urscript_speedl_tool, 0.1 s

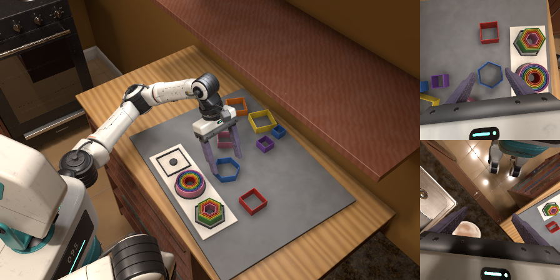R -94 738 207, 0 100 0, 21 0 98, 128. L 46 944 736, 24 93 -29, -78 0 -63, 86. Base. Camera 1911, 0 75 66, 100 0 0

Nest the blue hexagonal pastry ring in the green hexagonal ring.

speedl(in_tool([0.000, 0.000, 0.000, 0.00, 0.00, 0.00]), a=5) # right
rq_move(0) # right
speedl(in_tool([-0.043, -0.001, 0.118, 0.01, 0.00, -0.04]), a=5) # left
rq_move(83) # left
set_base([0.000, 0.000, 0.00])
